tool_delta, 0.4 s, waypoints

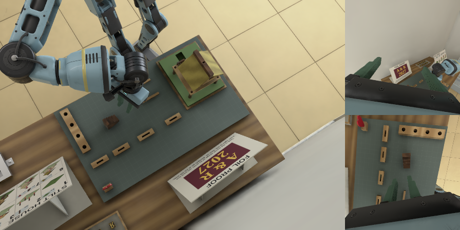R -64 1186 382, -17 96 -23, -80 0 61, 26. L 277 788 645, -8 15 -99, -98 19 11, 110. Base. Camera 1310, 7 96 29, 100 -8 0

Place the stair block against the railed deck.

R534520530493504520519 L500500500 B500500500
